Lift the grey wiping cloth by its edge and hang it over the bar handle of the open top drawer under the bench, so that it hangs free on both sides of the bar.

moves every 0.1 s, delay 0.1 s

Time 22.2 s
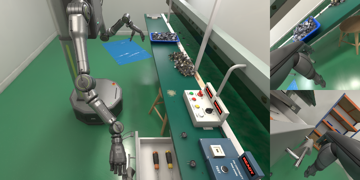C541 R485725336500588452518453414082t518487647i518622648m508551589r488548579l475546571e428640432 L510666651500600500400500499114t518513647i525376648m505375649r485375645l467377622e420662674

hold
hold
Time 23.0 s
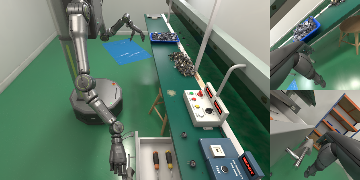C541 R485725336500588452518453414082t518487647i518622648m507551589r488548579l475546571e428640432 L510666651500600500400500499114t518513647i525376648m505375649r485375645l467377622e420662674

hold
hold
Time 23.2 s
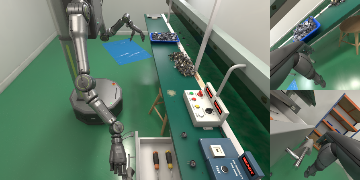C541 R485725336500588452518453414082t518487647i518622648m507551589r488548579l475546571e428640432 L510666651500600500400500499114t518513647i525376648m505375649r485375645l467377622e420662674

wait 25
R490492502
R479485504
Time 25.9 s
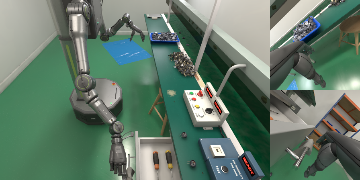C541 R485725336500588452518453414082t518487647i518622648m507551589r488548579l475546571e428640432 L510666651500600500400500499114t518513647i525376648m505375649r485375645l467377622e420662674

R466480511
R460478519
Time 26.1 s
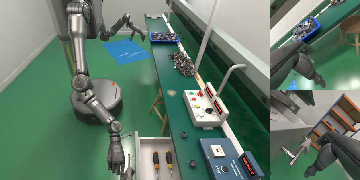C541 R481722336500588452518452414082t518487647i518622648m507551589r488548579l475546571e423640431 L510666651500600500400500499114t518513647i525376648m505375649r485375645l467377622e420662674

R456478528
R454478532
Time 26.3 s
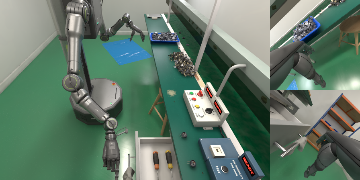C541 R474719340500588452518452414082t518487647i518622648m507551589r488548579l475546571e411639429 L510666651500600500400500499114t518513647i525376648m505375649r485375645l467377622e420662674

R458481531
R466485526
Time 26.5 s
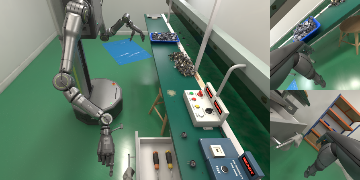C541 R467715345500588452518452414082t518487647i518622648m507551589r488548579l475546571e399636428 L510666651500600500400500499114t518513647i525376648m505375649r485375645l467377622e420662675

R479490516
R490495508
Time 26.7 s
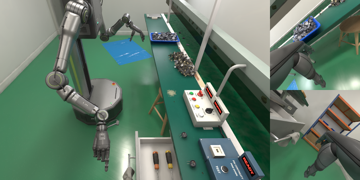C541 R461713350500588452518452414082t518487647i518622648m507551589r488548579l475546571e390634428 L510666651500600500400500499114t518513647i525376648m505375649r485375645l467377622e420662674

hold
hold
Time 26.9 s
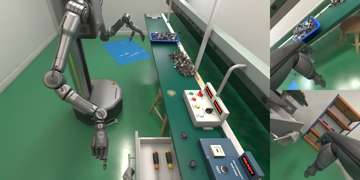C541 R460713351501588452518453414082t518487647i518622648m507551589r488548579l475546571e387633428 L510666651500600500400500499114t518513647i525376648m505375649r485375645l467377622e420662674

hold
hold
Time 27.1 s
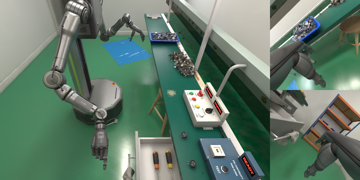C541 R460713351500588452518453414082t518487647i518622648m507551589r488548579l475546571e387633428 L510666651500600500400500499114t518513647i525376648m505375649r485375645l467377622e420662674

hold
hold
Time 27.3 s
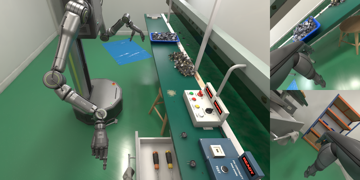C541 R460713351500588452518453414082t518487647i518622648m507551589r488548579l475546571e387633428 L510666651500600500400500499114t518513647i525376648m505375649r485375645l467377622e420662674

hold
hold
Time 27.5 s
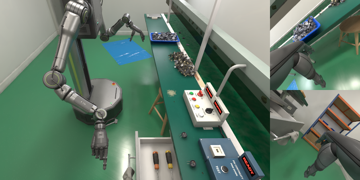C541 R460713351500588452518453414082t518487647i518622648m507551589r488548579l475546571e387633428 L510666651500600500400500499114t518513647i525376648m505375649r485375645l467377622e420662674

R499498501
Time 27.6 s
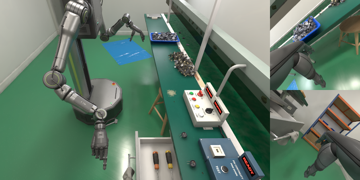C541 R460713351500588452518453414082t518487647i518622648m507551589r488548579l475546571e387633428 L510666651500600500400500499114t518513647i525376648m505375649r485375645l467377622e420662674

hold
hold
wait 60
done
